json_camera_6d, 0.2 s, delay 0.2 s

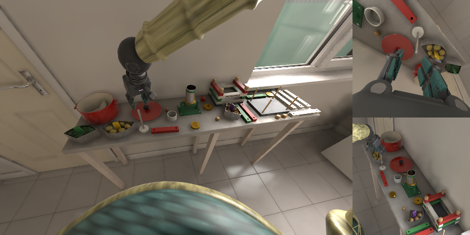R -166 -73 517, -25 38 89, -83 39 -41, 46. Camera 519, 0 -70 -71
{"arm": {"position": [-0.166, -0.073, 0.517], "rotation": [0.499, 0.838, -0.220, -0.828, 0.387, -0.405], "gripper": 0.046}}

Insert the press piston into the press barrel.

{"arm": {"position": [-0.177, -0.059, 0.519], "rotation": [0.548, 0.819, -0.168, -0.786, 0.436, -0.438], "gripper": 0.046}}
